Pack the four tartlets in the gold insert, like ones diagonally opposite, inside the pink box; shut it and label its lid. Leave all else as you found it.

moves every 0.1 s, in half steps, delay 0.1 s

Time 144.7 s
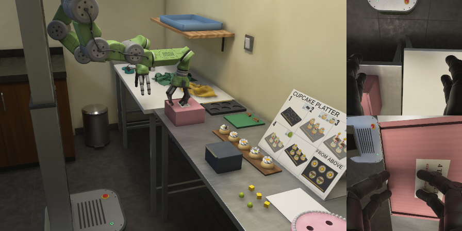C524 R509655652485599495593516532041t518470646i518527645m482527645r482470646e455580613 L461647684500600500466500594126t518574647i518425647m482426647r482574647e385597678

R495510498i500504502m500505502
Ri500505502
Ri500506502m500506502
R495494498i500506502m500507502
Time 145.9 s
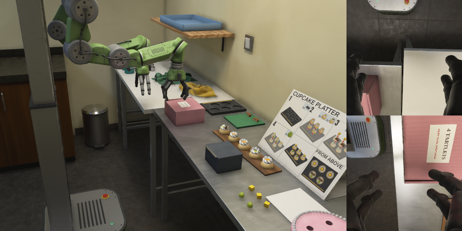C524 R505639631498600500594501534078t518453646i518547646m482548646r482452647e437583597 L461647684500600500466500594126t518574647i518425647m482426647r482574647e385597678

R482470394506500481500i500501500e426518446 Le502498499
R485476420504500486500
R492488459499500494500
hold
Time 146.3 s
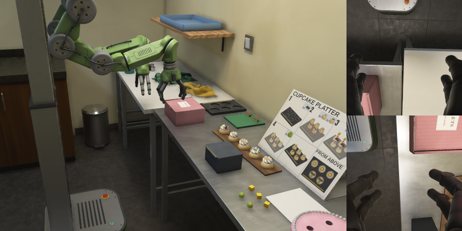C524 R502635615508600504594491534079t518452646i518548647m482548646r482452647e425586589 L461647684500600500466500594126t518574647i518425647m482426647r482574647e385597678

hold
hold
R497498499
hold
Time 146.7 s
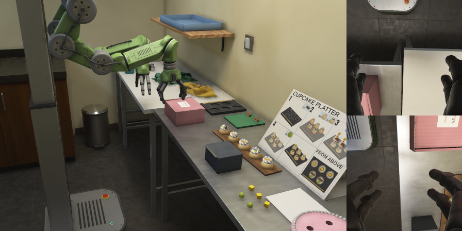C524 R503635615508600503594492534079t518452646i518548647m482548646r482452647e426586589 L461648684500600500466500594126t518574647i518425647m482426647r482574647e385597678

hold
hold
hold
hold
hold
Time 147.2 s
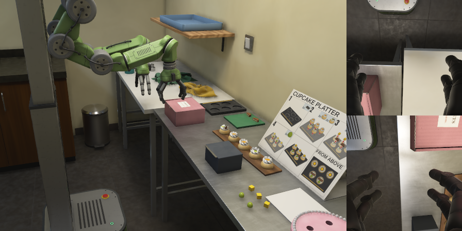C524 R503635615508600503594492534079t518452646i518548647m482548646r482452647e426586589 L461648684500600500466500594126t518574647i518425647m482426647r482574647e385597678

hold
hold
hold
hold
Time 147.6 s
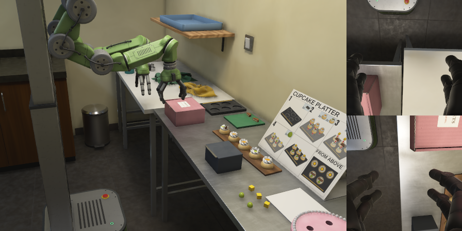C524 R503635615508600503594492534079t518452646i518548647m482548646r482452647e426586589 L461648684500600500466500594126t518574647i518425647m482426647r482574647e385597678

hold
hold
hold
hold
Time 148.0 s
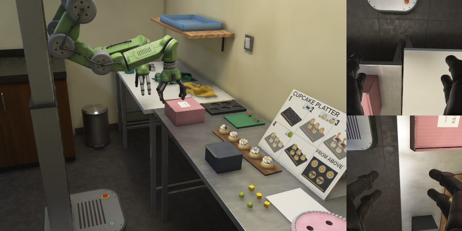C524 R503635615508600503594492534079t518452646i518548647m482548646r482452647e426586589 L461648684500600500466500594126t518574647i518425647m482426647r482574647e385597678

done
